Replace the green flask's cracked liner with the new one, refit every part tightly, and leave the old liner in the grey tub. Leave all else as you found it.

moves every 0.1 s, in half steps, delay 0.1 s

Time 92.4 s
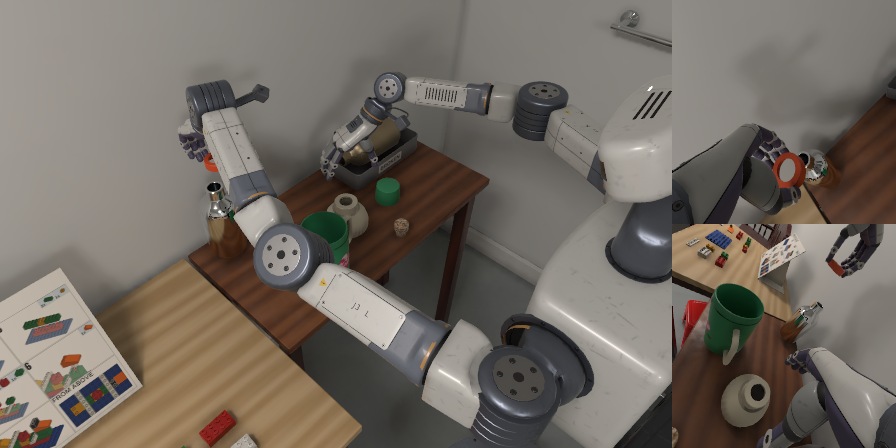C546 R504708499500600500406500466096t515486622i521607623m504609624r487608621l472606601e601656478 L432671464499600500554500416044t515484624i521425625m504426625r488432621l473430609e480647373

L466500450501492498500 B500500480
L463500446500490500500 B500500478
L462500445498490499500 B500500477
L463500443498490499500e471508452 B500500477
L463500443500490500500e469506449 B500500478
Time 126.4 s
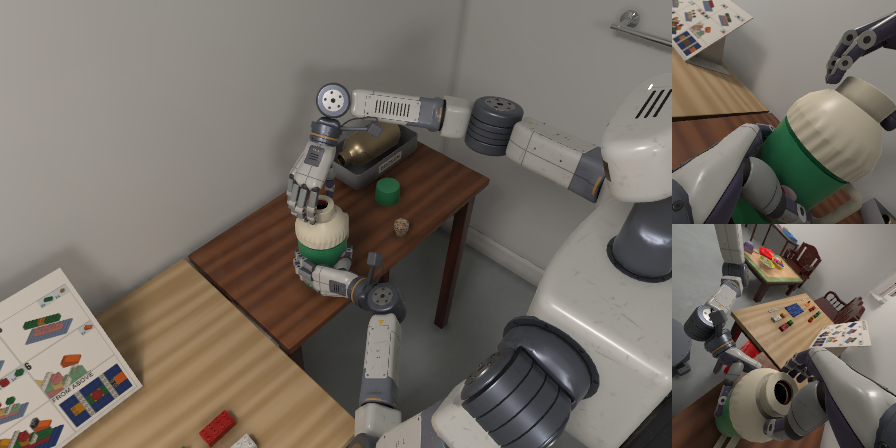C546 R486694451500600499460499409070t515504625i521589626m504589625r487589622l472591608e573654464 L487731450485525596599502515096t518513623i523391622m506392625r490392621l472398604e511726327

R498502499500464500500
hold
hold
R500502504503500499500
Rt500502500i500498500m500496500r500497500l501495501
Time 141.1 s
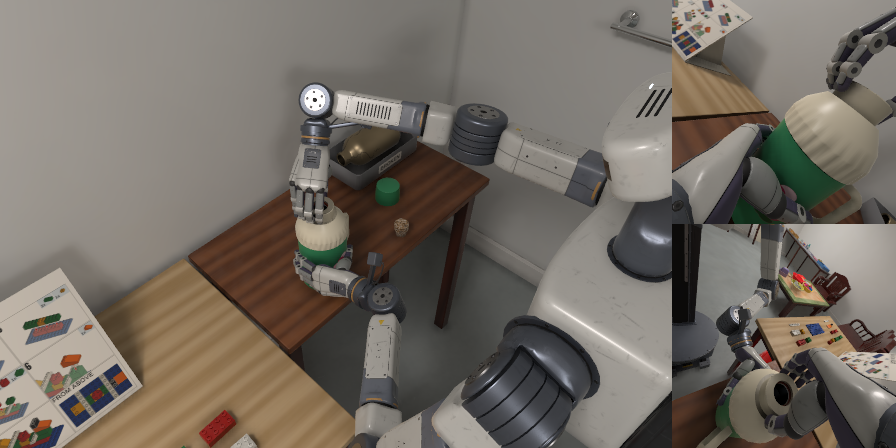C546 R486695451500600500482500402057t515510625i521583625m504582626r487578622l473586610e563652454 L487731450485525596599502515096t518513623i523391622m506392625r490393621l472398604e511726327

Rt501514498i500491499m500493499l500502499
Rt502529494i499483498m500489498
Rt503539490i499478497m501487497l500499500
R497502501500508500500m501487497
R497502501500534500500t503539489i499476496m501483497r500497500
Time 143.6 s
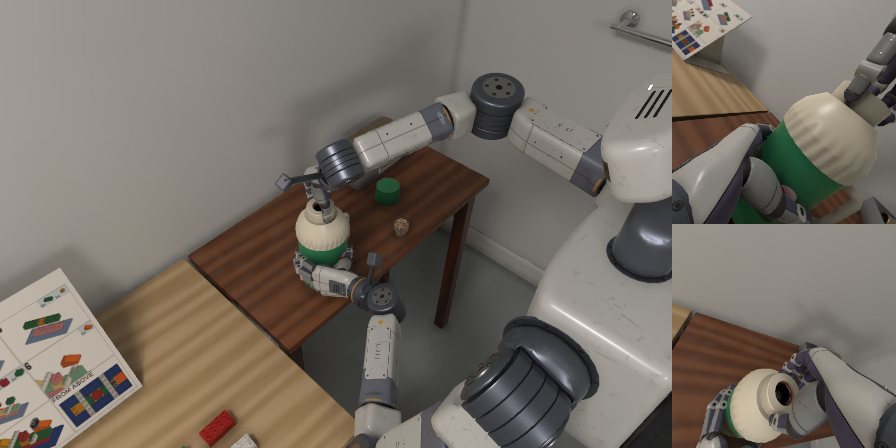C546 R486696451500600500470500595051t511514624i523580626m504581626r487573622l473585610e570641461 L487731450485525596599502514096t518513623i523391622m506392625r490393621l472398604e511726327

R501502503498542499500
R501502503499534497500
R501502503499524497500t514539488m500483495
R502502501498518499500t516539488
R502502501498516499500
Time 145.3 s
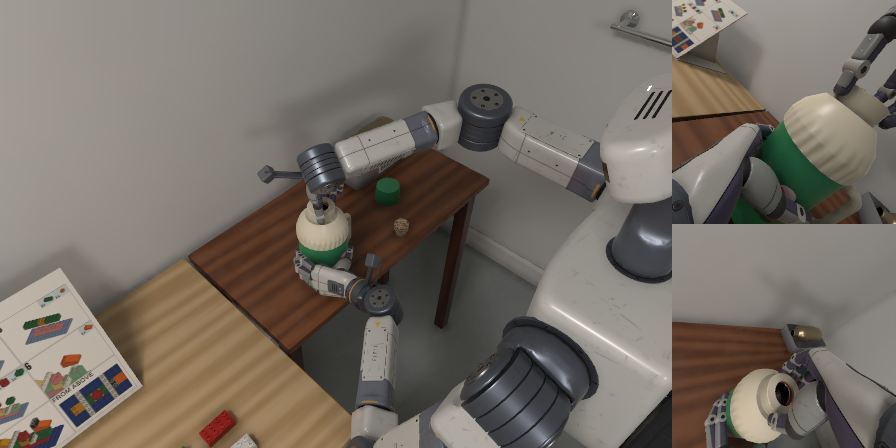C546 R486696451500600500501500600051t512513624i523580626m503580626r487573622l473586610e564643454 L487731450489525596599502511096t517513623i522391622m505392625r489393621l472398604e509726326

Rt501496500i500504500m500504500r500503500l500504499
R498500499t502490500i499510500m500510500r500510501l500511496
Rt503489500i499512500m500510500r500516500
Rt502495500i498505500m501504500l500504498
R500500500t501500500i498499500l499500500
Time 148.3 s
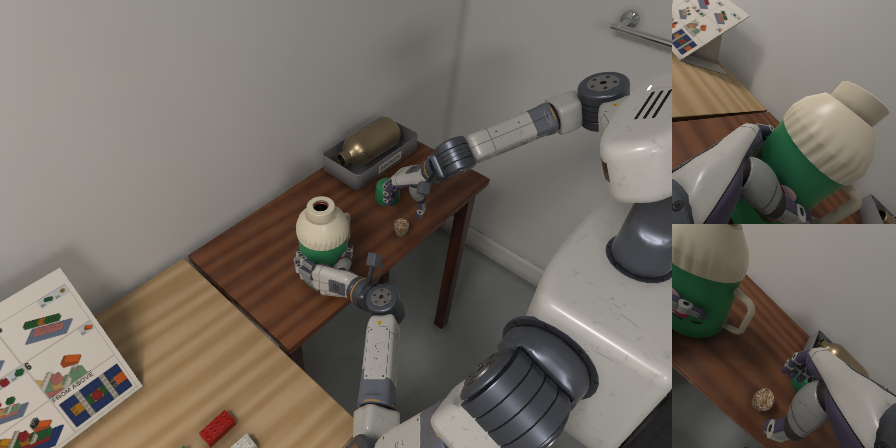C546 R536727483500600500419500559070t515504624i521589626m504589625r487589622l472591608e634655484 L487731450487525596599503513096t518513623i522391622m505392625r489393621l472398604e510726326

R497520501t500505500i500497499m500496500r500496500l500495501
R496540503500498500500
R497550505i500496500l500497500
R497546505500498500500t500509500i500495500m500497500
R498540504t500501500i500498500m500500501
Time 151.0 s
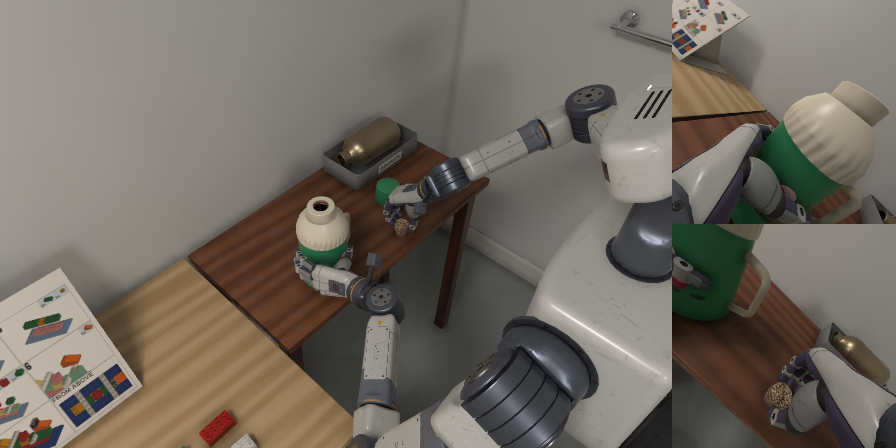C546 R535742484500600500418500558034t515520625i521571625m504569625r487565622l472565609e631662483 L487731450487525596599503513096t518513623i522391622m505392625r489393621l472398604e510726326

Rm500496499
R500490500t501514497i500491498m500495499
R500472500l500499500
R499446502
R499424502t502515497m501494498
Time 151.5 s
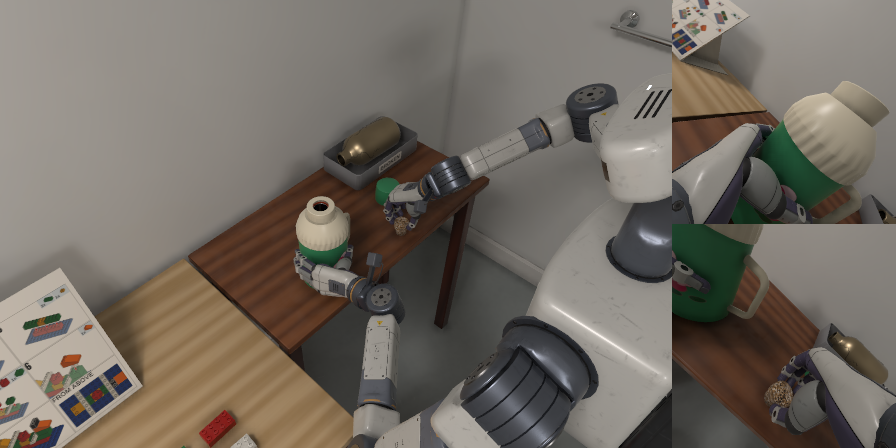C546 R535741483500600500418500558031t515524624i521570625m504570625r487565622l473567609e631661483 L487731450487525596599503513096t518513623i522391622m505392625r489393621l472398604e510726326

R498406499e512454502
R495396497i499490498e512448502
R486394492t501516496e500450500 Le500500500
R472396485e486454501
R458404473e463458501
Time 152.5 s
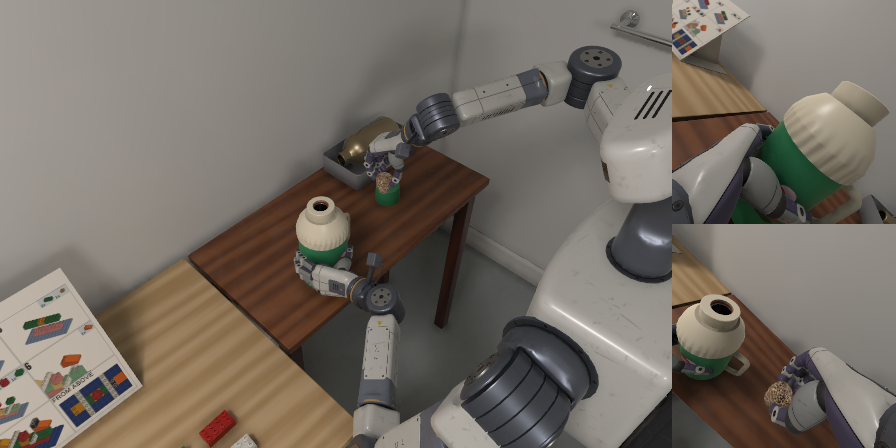C546 R520694474500600500418500558031t515524624i521570625m504570625r487565622l472566609e620639483 L487731450487525596599503513096t518513623i522391622m505392625r489393621l472398604e510726326

R420442450e415462477
R417450448
R413464446
R410484444
R420500450
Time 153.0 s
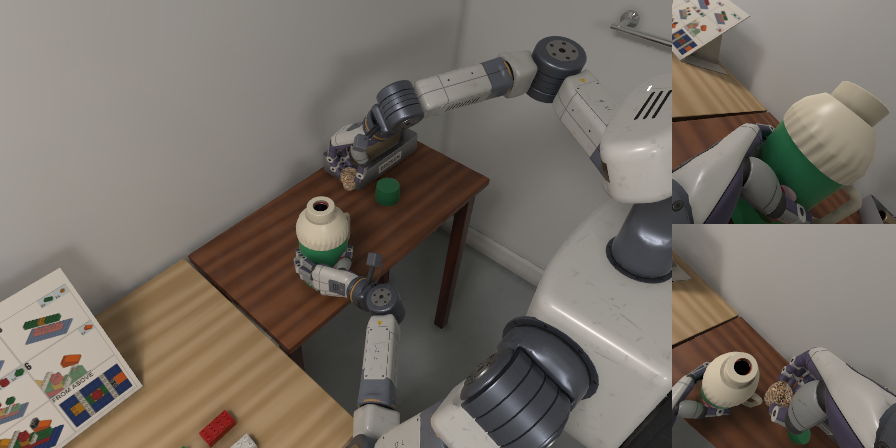C546 R499680460500600500418500558031t515524624i521570625m504570625r487565622l472566609e598632476 L487731450487525596599503513096t518513623i522391622m505392625r489393621l472398604e510726326

R437508461e436500467
R461506476e464496478
R482504490
hold
hold
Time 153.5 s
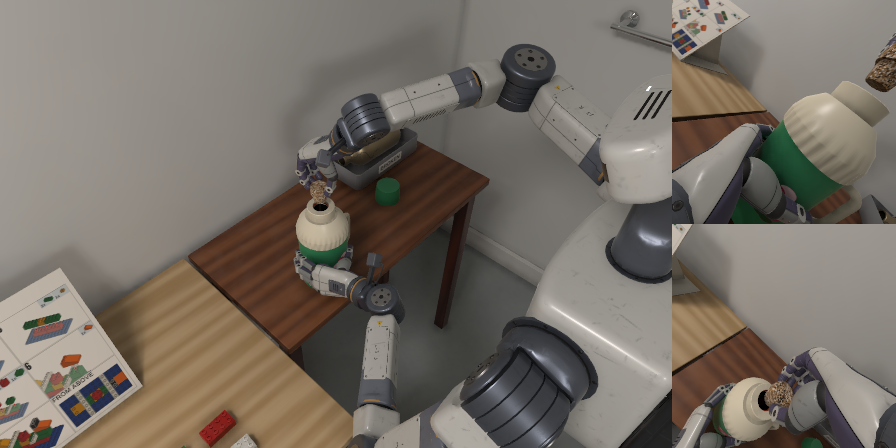C546 R486681451500600500418500558031t515524624i521570625m504570625r487565622l472566609e583631469 L487731450487525596599503513096t518513623i522391622m505392625r489393621l472398604e510726326

hold
hold
R500512500500498500500t502528491i500483495m500491497
R500522500t503535487i500479494m500489496
R499528502t504536486m501488496r500499500
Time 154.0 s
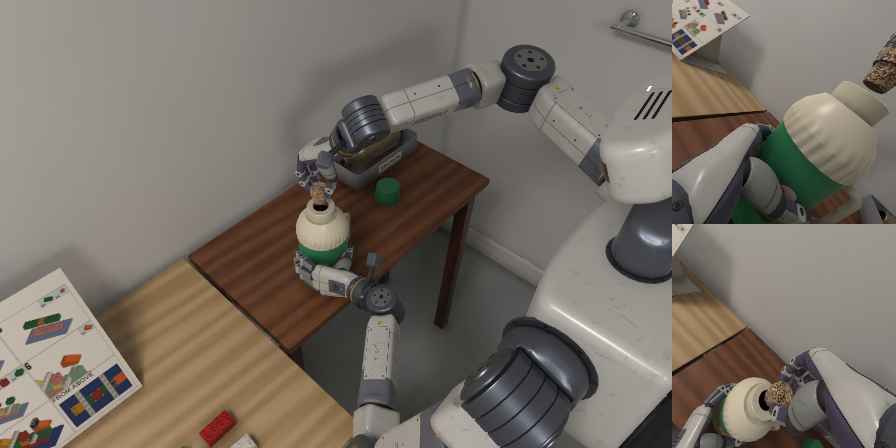C546 R486682451500600500418500557030t515525624i521570625m504570625r487565622l472566609e583632469 L487731450487525596599503513096t518513623i522391622m505392625r489393621l472398604e510726326

R499528502i498478493m501487496l500499500
R500528500r500499500
R500526500
R499528502
R499530502
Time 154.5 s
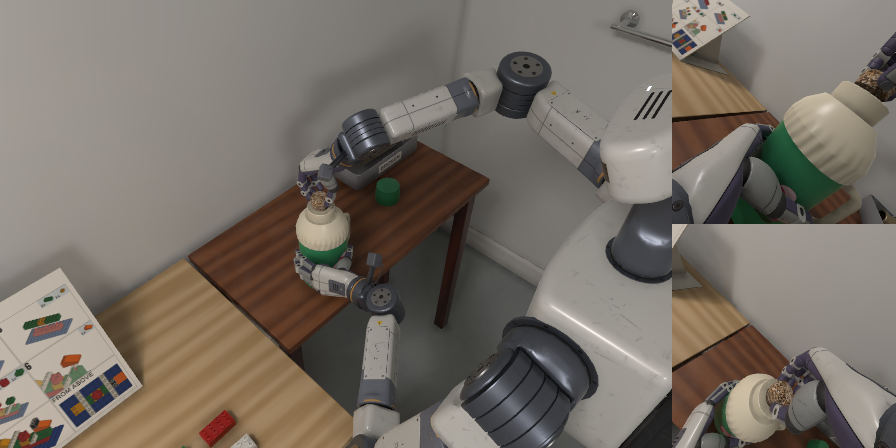C546 R486688451500600500418500557030t515525624i520570625m504570625r487564622l472565609e583635470 L487731450487525596599503513096t518513623i522391622m505392625r489393621l472398604e510726326

R499530502
R499538502
R498536504t504537485i500479494m501489497
hold
hold
R498522504
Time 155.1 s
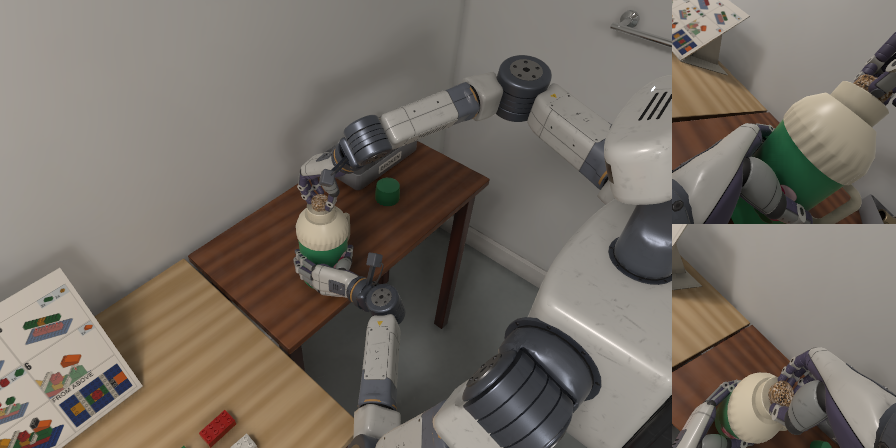C546 R486691451499600500418499557029t515525624i521569625m504569625r487564622l472565609e583637470 L487731450487525596599503513096t518513623i522391622m505392625r489393621l472398604e510726327

R498510504e498498499
R498502504e503488499
R498496504e501488498
R498494504e498498499
hold
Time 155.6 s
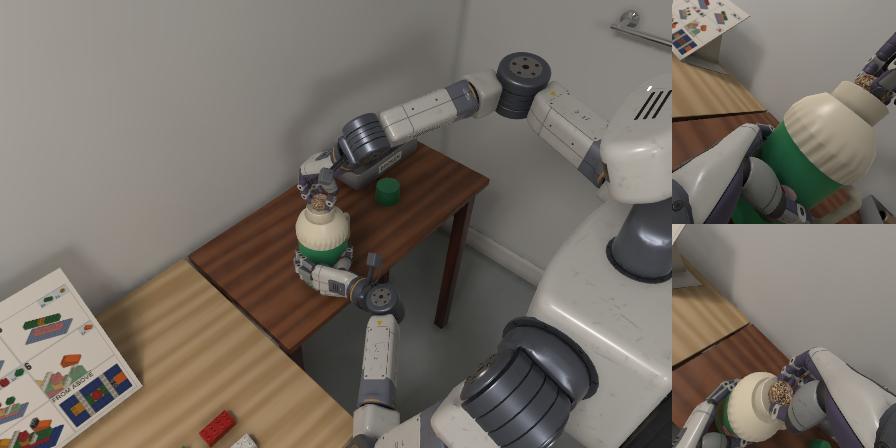C546 R486690451500600500418500557030t516525624i521570626m504570625r487564622l472565609e583636470 L487731450487525596599503513096t518513623i522391622m505392625r489393621l472398604e510726326

R499496502
hold
hold
R500500500
hold
hold
Lt495458501i499535505
R500500500500500500500
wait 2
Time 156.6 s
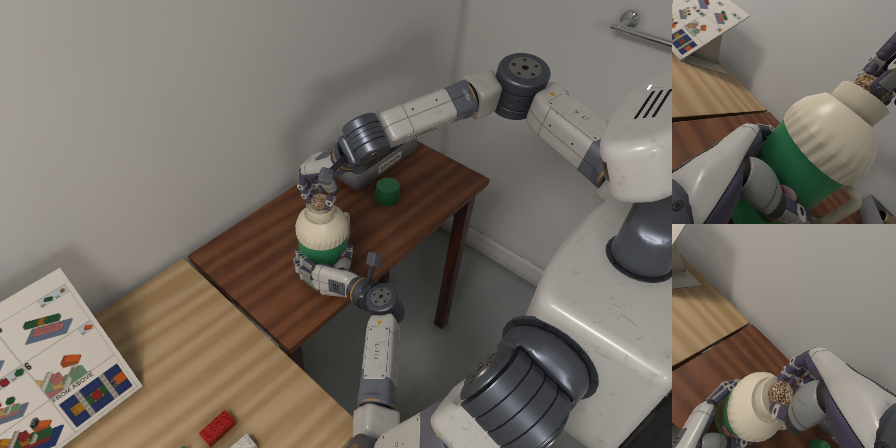C546 R486690451500600500418500557030t516525624i521570626m504570626r487564622l472565609e583636470 L487731450487525596599503513096t518513623i522391622m505392625r489393621l472398604e510726326

hold
Rt502526491i499484496m500491497
R499498502t500508498i500495499m500497499
R499496502t500499500i500501500m500501500r500501500l500501500
Rt500497500i500504500m500504500r500504500l500504500
R499496502t500495500i500506500m500506500r500507500l500507500
Rt500483499i500517499m500516499r500520500l500521500
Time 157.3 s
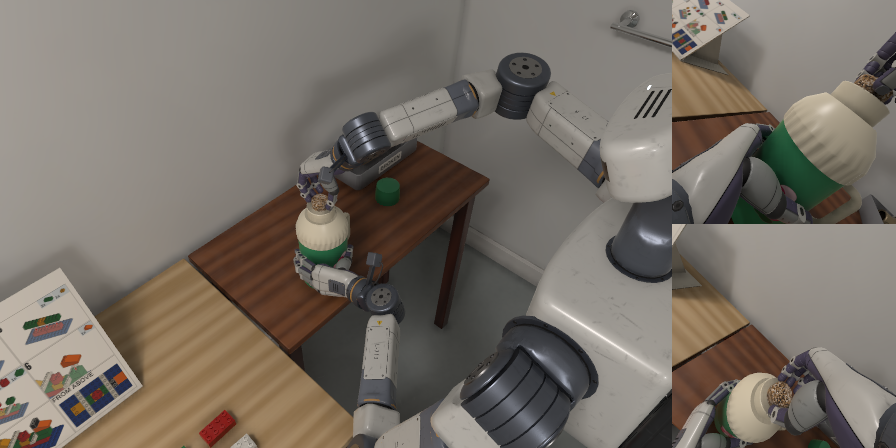C546 R486690451500600500418500557036t516521624i521573626m504573626r487566622l472568609e583636470 L487731450487525596599503513096t518513623i523391622m505392625r489393621l472398604e510726326

Rt499469499i500525500m500525500r500529500l500527497
Rt499475500i500521500m500522500r500525500l499524495
Rt499487500r500516499l500513496
Rt500499500i500503499l500506498
hold
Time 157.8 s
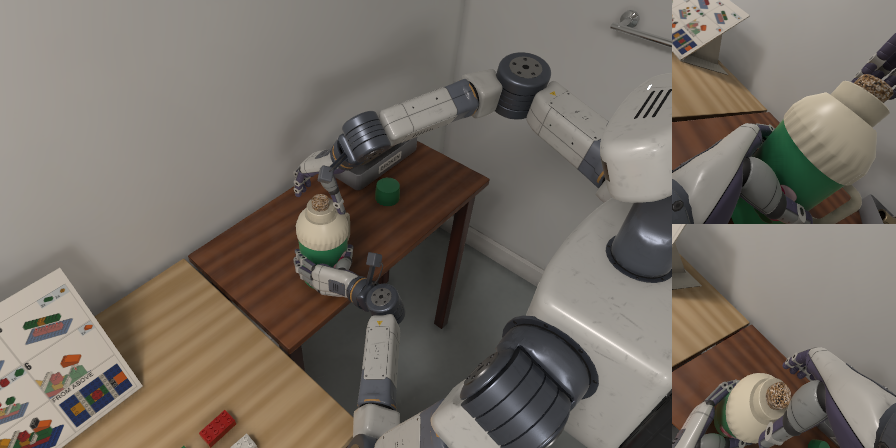C546 R486690452500600500418500557093t515492624i521599626m504600626r487599622l471600605e583636470 L487731450487525596599503513096t518513623i523391622m505392625r489393621l472398604e510726326

hold
R500494500
R500474500
R503454506499502502500
R520454529496512507500
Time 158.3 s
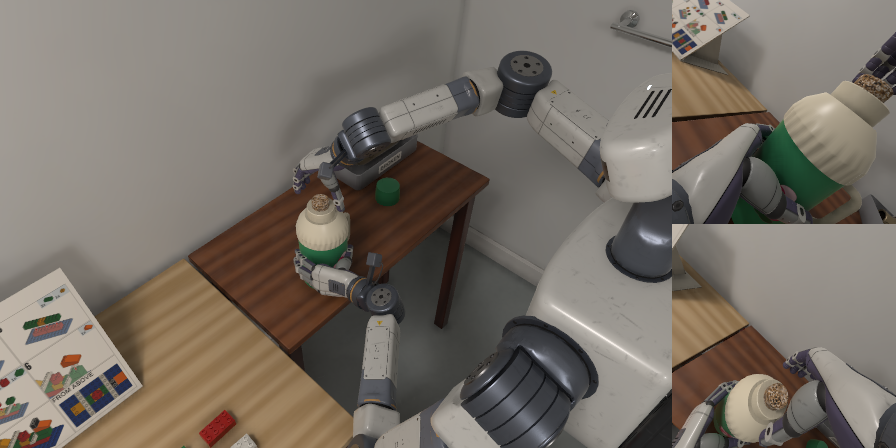C546 R486687451500600500418500557091t515493624i521600625m504600626r487600621l472600604e583635470 L487731450487525596599503513096t518513623i523391622m505392625r489393621l472398604e510726326

R539466553496522512500
R554484573494530515500e569496533
R558498577493534517500e573506533
R560510578492536519500e580512532
R559518575492534519500
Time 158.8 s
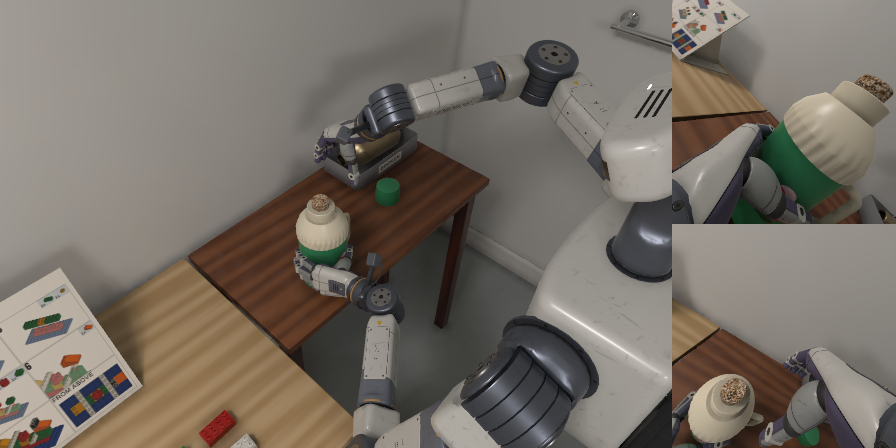C546 R497680467487599497434494575092t515493624i521600625m504600626r487600621l472600604e597633476 L487731450487525596599503513096t518513623i523391622m505392625r489393621l472398604e510726326

R557526574492534519500
R556536573492534519500
R553548570493534517500
R551558569493534517500e553538511
R550568568493536517500e553536508
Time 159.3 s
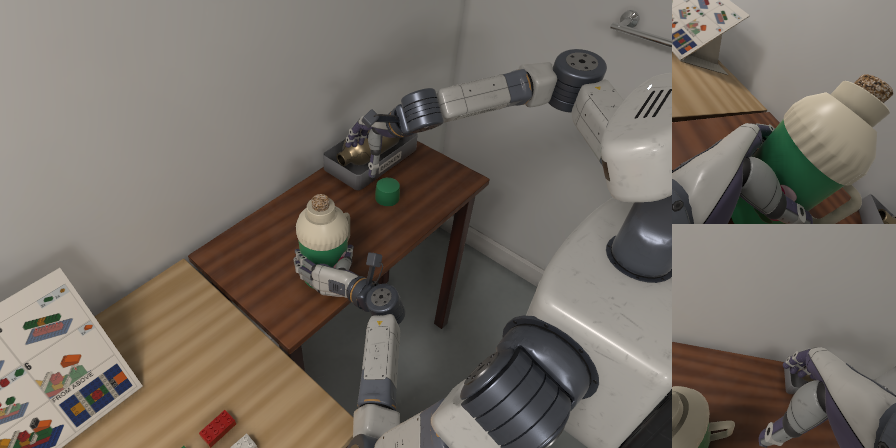C546 R510689486470595497461491592092t515493624i521600625m504600626r487600621l472600604e615641483 L487731450487525596599503513096t518513623i523391622m505392625r489393621l472398604e510726326

R549576565494536519500
R548582562495534518500
R548584562493534517500
R548584562492534519500
R549584561492534519500e531540497
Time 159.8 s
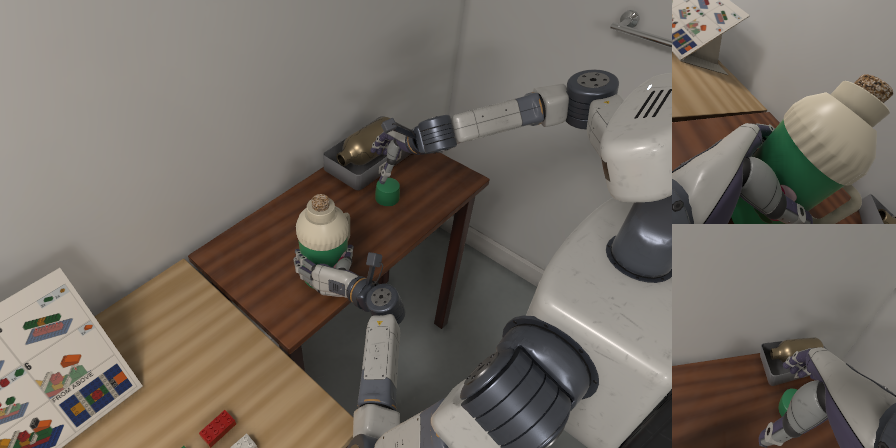C546 R522709503455589503492493599092t515493624i521600625m504600626r487600621l472600604e627653484 L487731450487525596599503513096t518513623i523391622m505392625r489393621l472398604e510726326

R547582560493534517500
R541572554494530515500
R532560542496524512500
R522540530497518510500
R512520516
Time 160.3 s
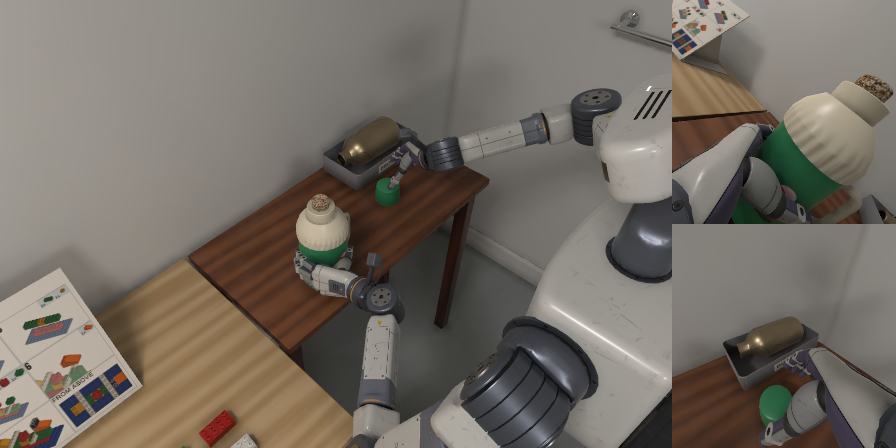C546 R532726516445583510517499599092t515493624i521600625m504600626r487600621l472600604e633663483 L487731450487525596599503513096t518513623i523391622m505392625r489393621l472398604e510726326

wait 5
R498500499
hold
hold
R498504499
R493520501
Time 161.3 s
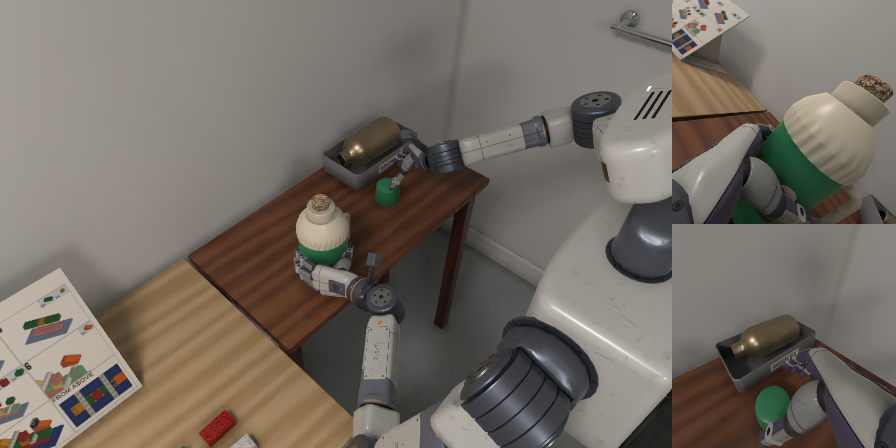C546 R533728518444582512521500598092t515493624i521600625m504600626r487600621l472600604e634665482 L487731450487525596599503513096t518513623i523391622m505392625r489393621l472398604e510726326

R488538501
R487546502e474518497
R487546502500502500500e474516497
R489536503
R491532500
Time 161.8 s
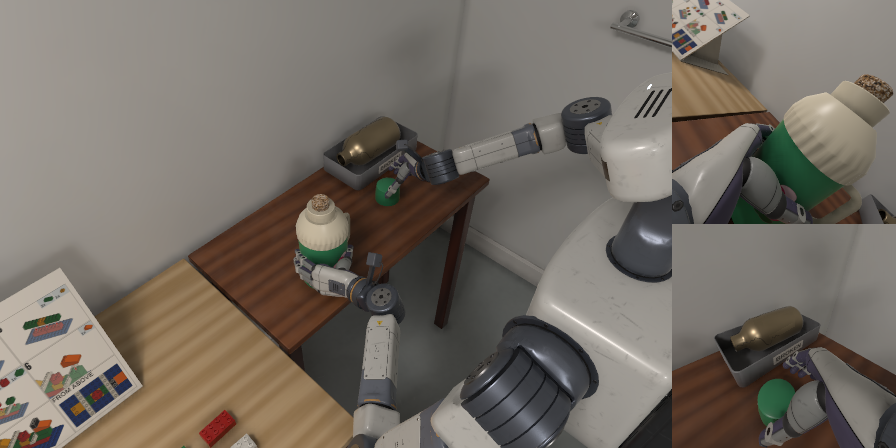C546 R531737518444582512522500598092t515493624i521600625m504600626r487600621l472600604e629669482 L487731450487525596599503513096t518513623i523391622m505392625r489393621l472398604e510726326

R495526502
R495524502
R495514502
hold
R500500500
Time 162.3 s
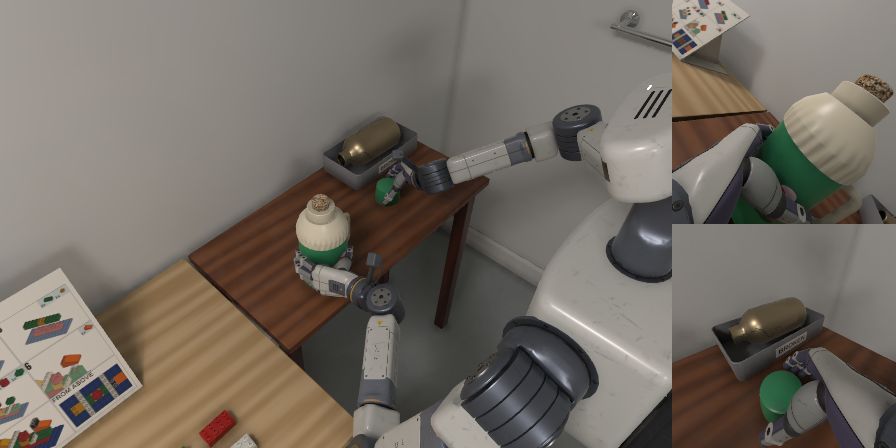C546 R529743518444582512522500598092t515493624i521600625m504600626r487600621l472600604e626672481 L487731450487525596599503513096t518513623i523391622m505392625r489393621l472398604e510726326

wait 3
Rt500505500i500493501m500496500r500494500l500501499
hold
Rt500504500m500496500r500494500l500502499
Rt500504500i500497500m500496500r500494500l500502499
Rt500504500i500497500m500496500r500494500
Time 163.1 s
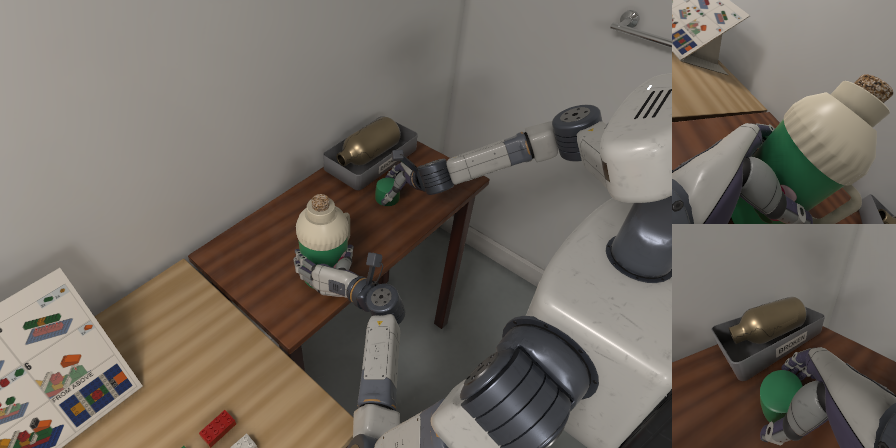C546 R529743518444582512522500598082t515498625i521594626m504597626r487595621l472601604e626672481 L487731450487525596599503513096t518513623i523391622m505392625r489393621l472398604e510726326

Rt500504500m500495500r500494500
Rt500504500i500497500m500495500r500494500
Rt500504500m500495500r500495500
Rt500504500i500497500m500495500r500495500
Rt500504500i500497500m500495500r500495500
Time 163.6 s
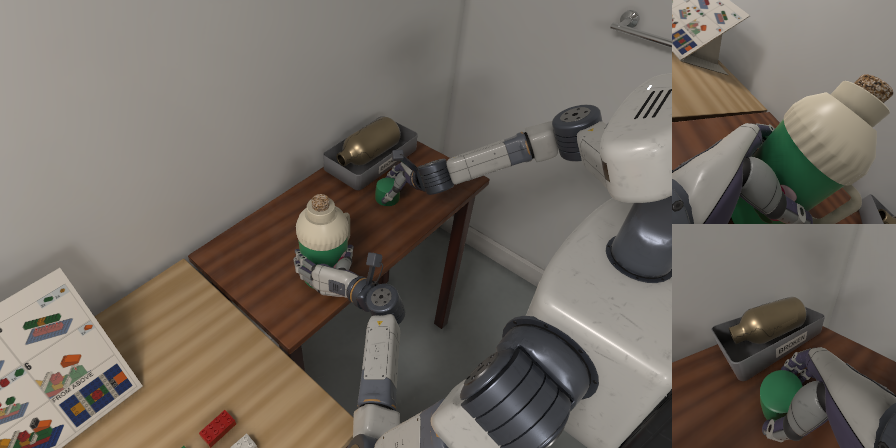C546 R529743518444582512522500598070t515504625i521589626m504589626r487585621l472603603e626672481 L487731450487525596599503513096t518513623i523391622m505392625r489393621l472398604e510726326

Rt500504500m500495500r500495500l500502499
Rt500499500i500497500m500499500r500495500l500504498
Rr500495500
Ri500497500r500499500
Ri500497500r500501500
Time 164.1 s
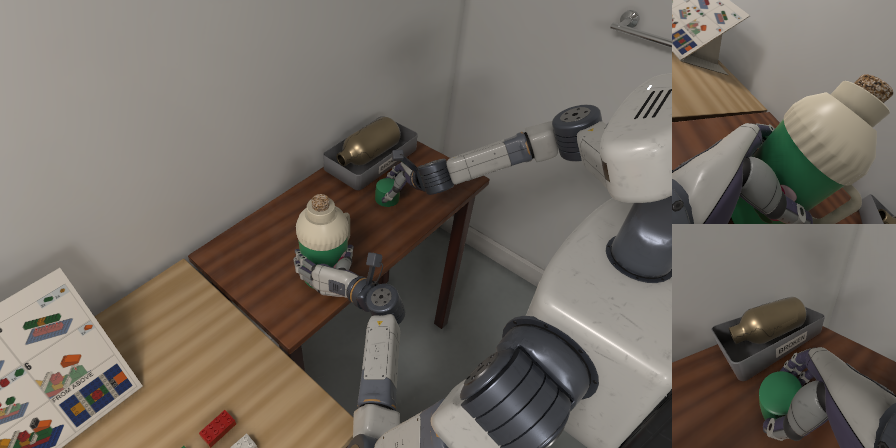C546 R529743518444582513522500598065t515506625i521585626m504585626r487579621l471606601e626672481 L487731450487525596599503513096t518513623i523391622m505392625r489393621l472398604e510726326

Ri500496500
hold
Rt500507500m500498499l501498501
Rt501524498i500490499m500493499r500498500l501497502
Rt502539493i499482497m500489498r500496500
R500498500t503541491i499478496m500488498r500495499
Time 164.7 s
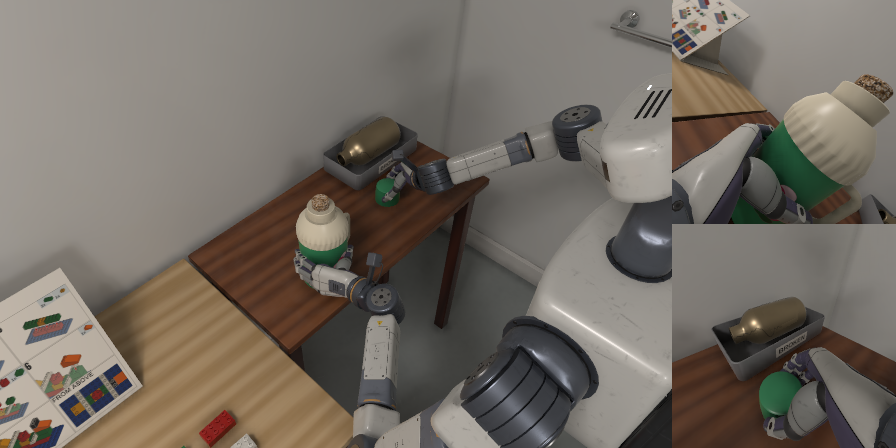C546 R529743518444582512522500598060t516508625i521582626m504584625r487579621l472604602e626672481 L487731450487525596599503513096t518513623i523391622m505392625r489393621l472398604e510726326

R500482500t502542490i499475495m501485497r501494499l500499501
R499460502i499474495m501484497r501494499l500498501
R499434502e514466508
R497414501m500486498r500494499l500501500e516458509
R497402496501498498500e516452509
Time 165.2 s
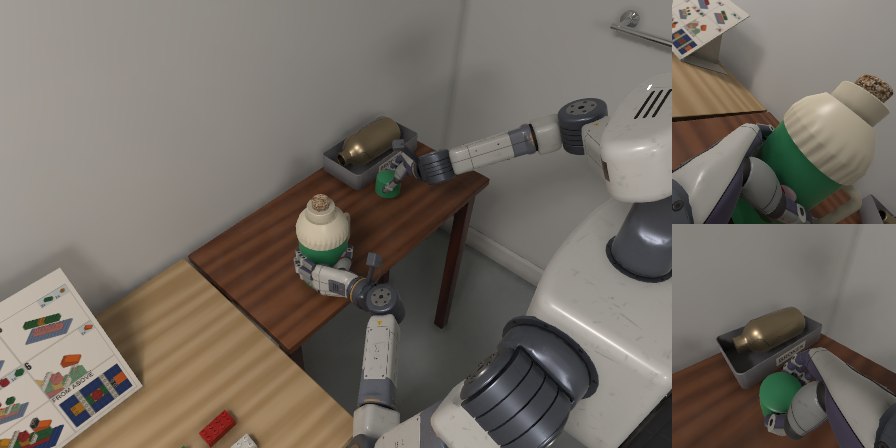C546 R529733518444582513522500598055t516510625i521580626m504581625r488576621l472602604e628669482 L487731450487525596599503513096t518513623i523391622m505392625r489393621l472398604e510726326

R495396493e517452507
R485396481500494500500t501541489i500477495m501488497l500497501e506456506
R476400469500490500500e500458504
R465412451500486500500l500497502
R459420441500484500500l500496502
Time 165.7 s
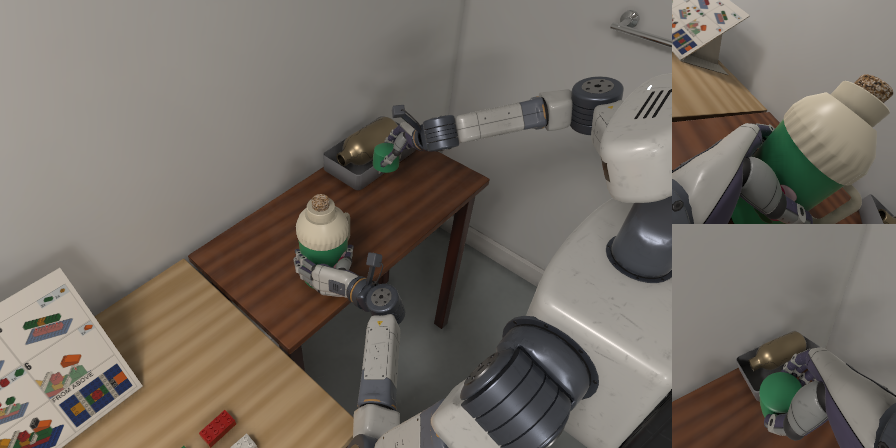C546 R526710514444582511518499598055t516511625i521580626m503581625r487576621l473598606e631657484 L487731450487525596599503513096t518513623i523391622m505392625r489393621l472398604e510726326

R453432431498482499500
R450434429500480500500l500499501e470470502
R447440426500480500500l500498501e460468499
R447440426500480500500
R448442424498480499500t500541489l500497501
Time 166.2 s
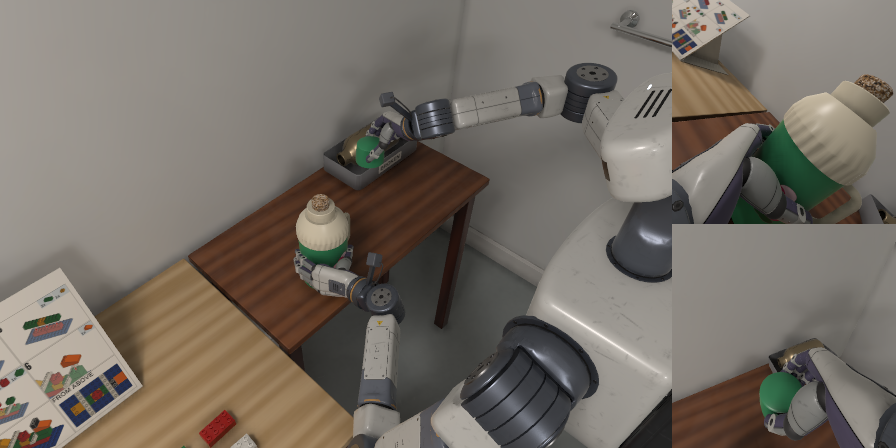C546 R515691497443582502502499600055t516511625i521580626m504581625r487576621l472594608e624649484 L487731450487525596599503513096t518513623i523391622m505392625r489393621l472398604e510726326

R449440427499480502500
R448444424500480500500m501487497l500496501e454470493
R444452422500480500500l500496501e448468490
R441464416500482500500
R439480415500482500500
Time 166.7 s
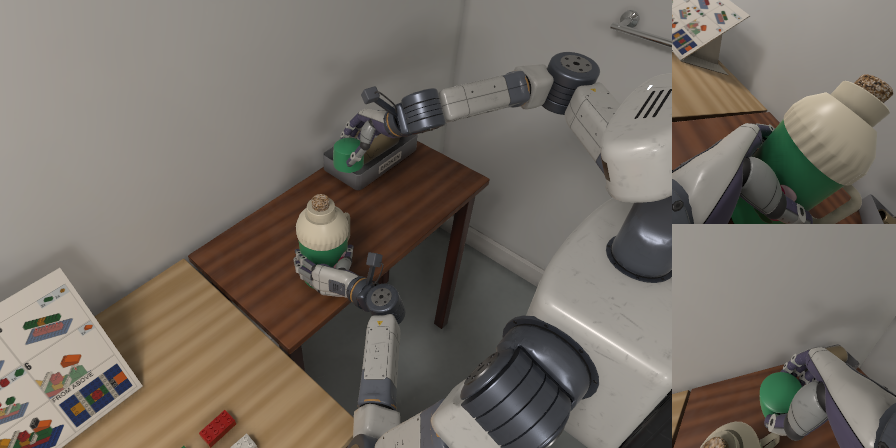C546 R500676474444582490483500599055t516511625i521579626m504581625r487576621l472588609e611642482 L487731450487525596599503513096t518513623i523391622m505392625r489393621l472398604e510726326

R439494415500484500500
R445506420499486502500e436498479
R456510435499490502500e447496480
R469508456500492500500
R485504478
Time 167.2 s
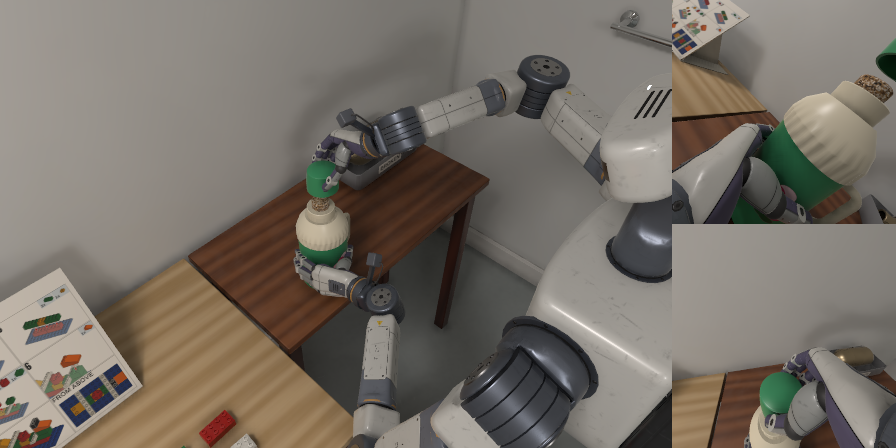C546 R487675454445582484471500596055t515511625i521579626m504581625r487576621l472587609e595641477 L487731450487525596599503513096t518513623i523391622m505392625r489393621l472398604e510726326

R495502493
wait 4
R501502503
hold
hold
hold
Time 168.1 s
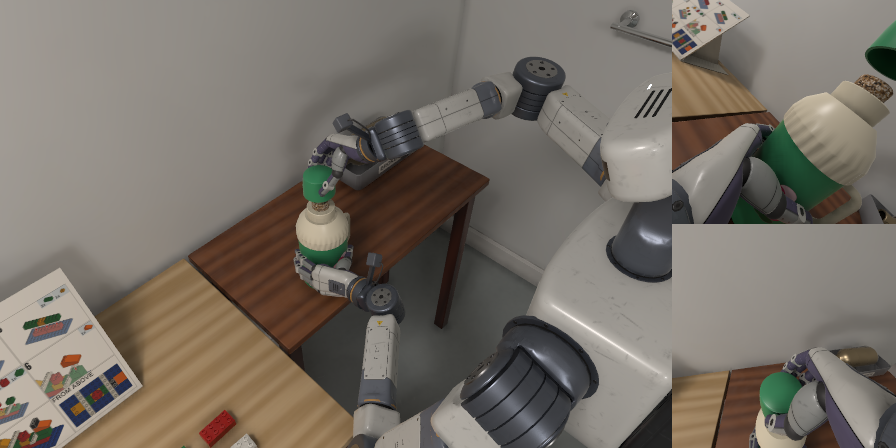C546 R486676452445582483470500595055t515511625i521579626m504581625r487576621l472587609e593641476 L487731450487525596599503513096t518513623i523391622m505392625r489393621l472398604e510726326

R499510502t501542489l500498500
R500520500
R500528500
R500528500
R499526502
R500526500t501542488i499476495l500499500
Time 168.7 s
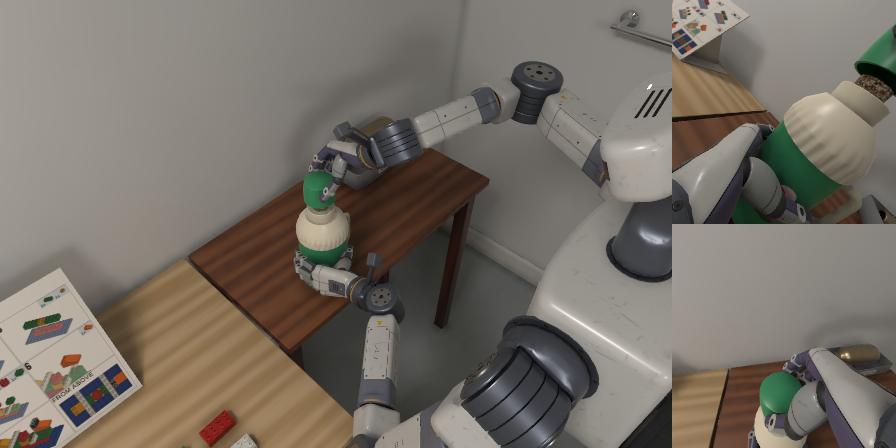C546 R486680452445582483470500595055t515511625i521579626m504581625r487576621l472585610e593644476 L487731450487525596599503513096t518513623i523391622m505392625r489393621l472398604e510726326

R500526500498500499500
R500526500
R499526502e500508500
R500528500e500506500
R498528499
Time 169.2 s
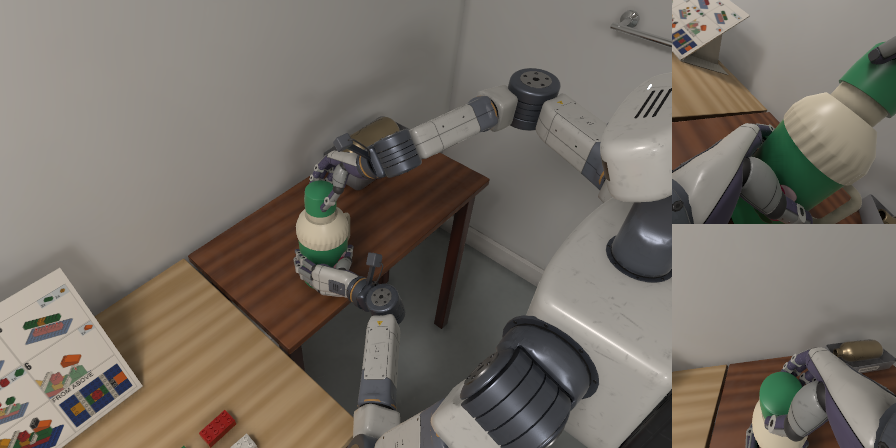C546 R486686452446582483470500595056t515509624i521580626m504582625r487576621l472584610e593648477 L487731450487525596599503513096t518513623i523391622m505392625r489393621l472398604e510726326

R498528499
R500528500
R500532500
R500542500
R498548499t502545489i499476495l500499500
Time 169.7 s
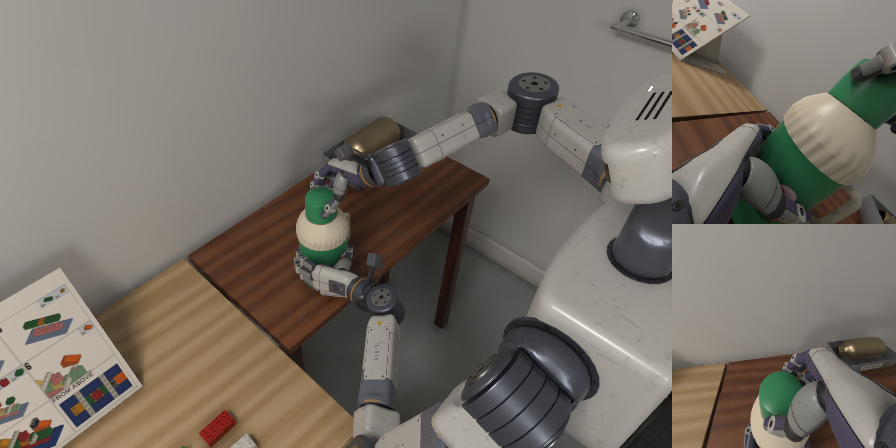C546 R486691452444581483470499595058t517508624i522580626m504582625r487576621l472584610e593650477 L487731450487525596599503513096t518513623i523391622m505392625r489393621l472398604e510726326

R498548499
hold
hold
hold
R495528497
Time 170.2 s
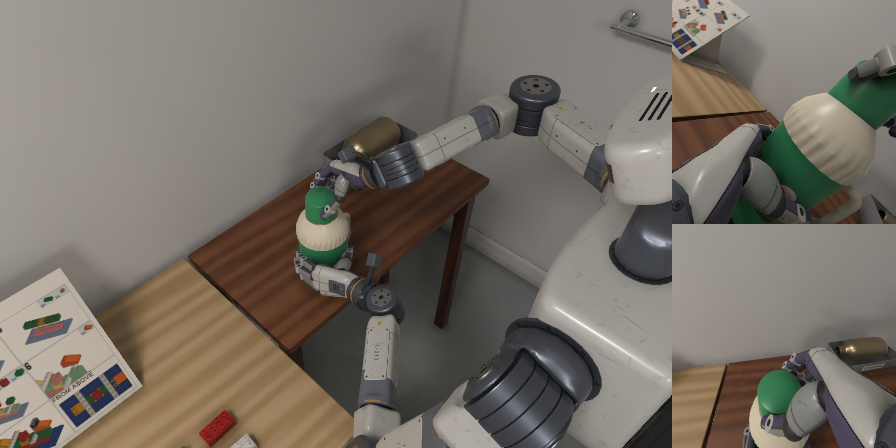C546 R487692452443581483469498595059t521508624i523581626m505582624r487575621l472583610e594651477 L487731450487525596599503513096t517513623i522391622m505392625r489393621l472398604e510726326

R495512497
R494500499e492488498
R496492498
R496492498t501545488r501495500l500499500
hold
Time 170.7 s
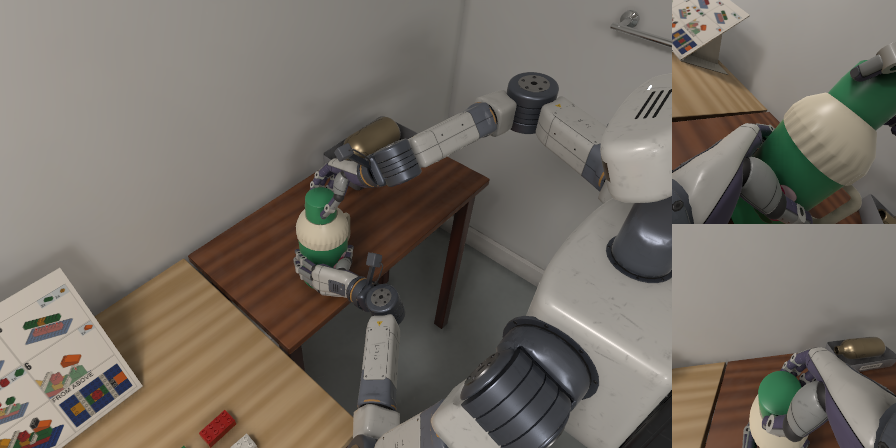C546 R486691452446582483470500595059t518508624i522581626m504583625r487575621l472583610e593650477 L487731450487525596599502513096t517513623i523391622m505392625r489393621l472398604e510726326

hold
hold
R500500500500500500500 L500500500500500500500
hold
hold
hold
R500500500500500500500t504545488r501494499l500499500
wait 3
Rt502533494i498483497m500490498r501496499 Lt499469504i499525505m500518502r500510503
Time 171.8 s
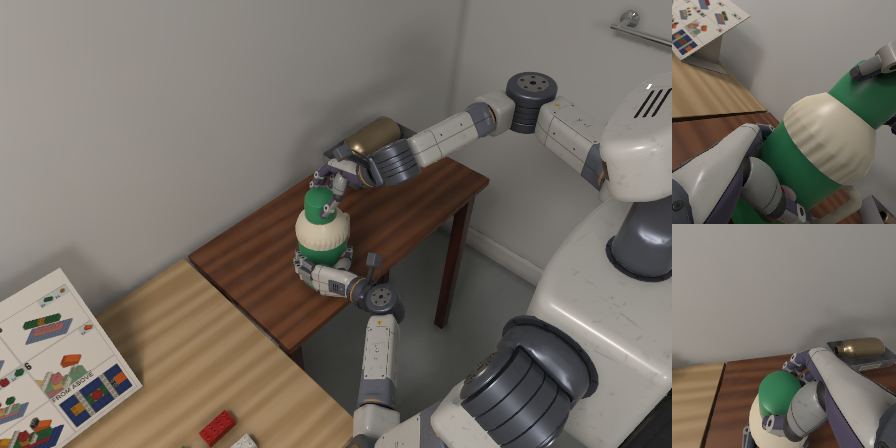C546 R486691452446582483470499595059t518508624i522581626m504583625r487575622l472581610e592649476 L487731450487525596599503513096t517513623i522391622m505392625r489393621l472398604e510726326

R500496500t500510500i499495500m500497500r500499500 Lt499492502i500507502m500505501r500503501
R500494500497500501500t500499500i500501500m500501500r500501500l500501500 L502502501t500501500i500499499m500499499r500499499l500499499
R500494500t500497500i501503500m500503500r500504500l500504500 Lt500502499i500497498m500497498r500497498l500497498
Rt501495499i501505500m500505500r500507500l500506500 Lt500504499i500495497m500495497r500495497l500494496
R501498498t499485499i500517500m500517500r500524499l500515496 Lt499511494i499484488m500489492r500489493l500486490
Rt498485499i499515500m500517500r501522499l500516495 Lt497513492i499486490m499489492r499490493
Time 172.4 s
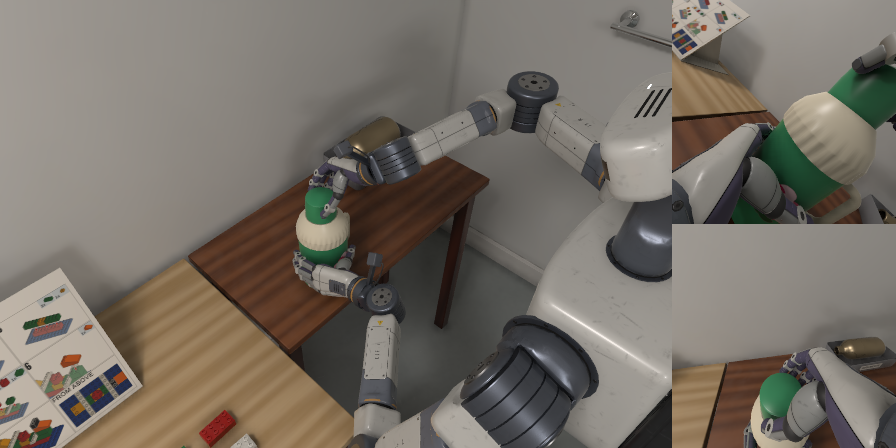C546 R486690452445582483470500595066t518504624i523584626m504586625r486580622l472585610e593649476 L487731450487525596599503513096t518517621i522387619m505388623r489389619l472395602e510726326

Rt498491500i499512500m500511500r501515499 Lt497508494i499494496m499494495r499494496
Rt498499500i499505499r501505500 Lt497501498i500504504m499499499
Ri499502500l500502499 Lt500498500i500506505
Ll500499499
hold
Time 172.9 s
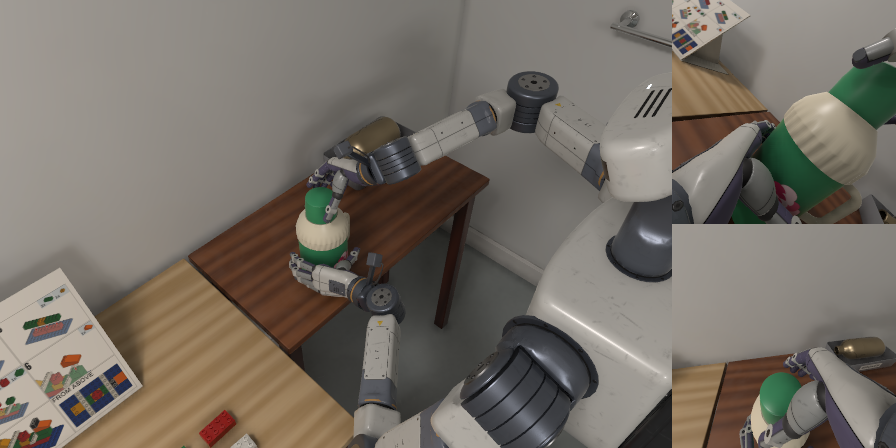C546 R486690452445582483470500595095t515491624i521602625m504602626r487602621l472600605e593649476 L487731450487525596599502513096t515527614i521379615m504379616r488380613l472384593e510726326

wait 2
R500496500
R504478500
R512456504 L500498496
R524442506 L503494479
R537438507e533466511 L506490460
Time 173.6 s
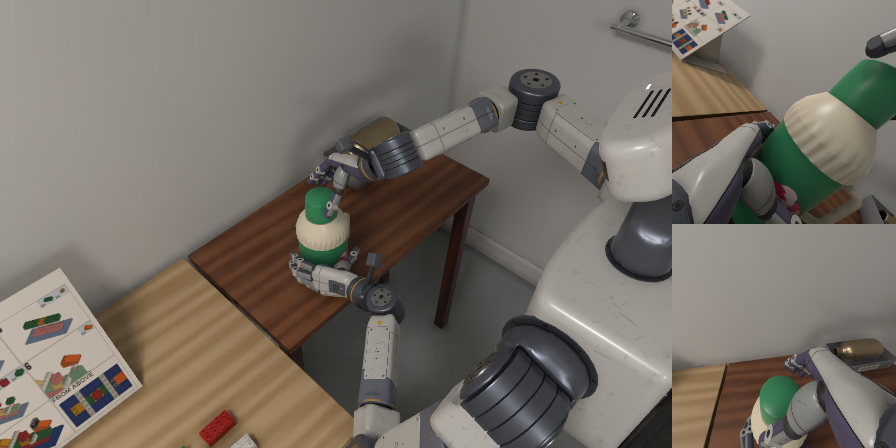C546 R487686452445582482470501595095t515491624i521602626m504602626r487602622l472601604e594647477 L487731450487525596599502513096t516526614i521380615m504379616r488380613l472383593e510726326

R561444508e555466516 L511486447
R583452511e574474519 L510482439
R589462512e581484519 L512474436
R582464513e575486513 L511462433
R561474508e561486508 L512456431
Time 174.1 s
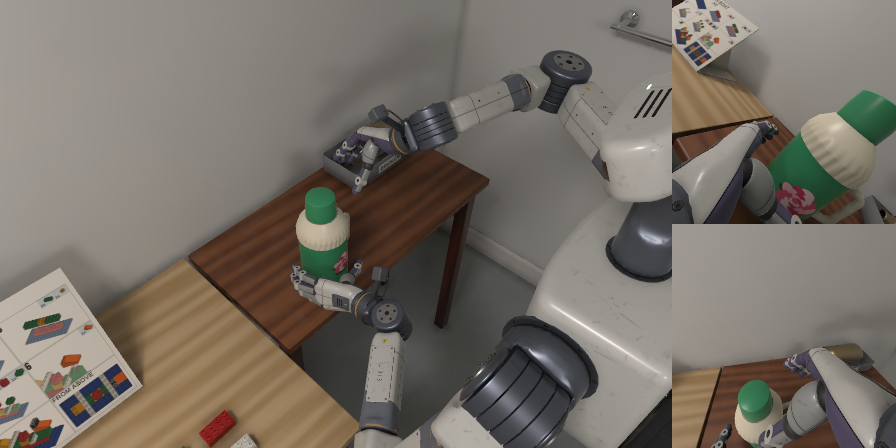C546 R504673455445582483470500595095t515491624i521602626m504602626r487602622l472601604e609640481 L489727436487525596599502513096t516526614i521380615m504379616r488380613l472383593e509725313

R540484506 L509454437
R519492503 L506460451
L503474470
L503488486
hold
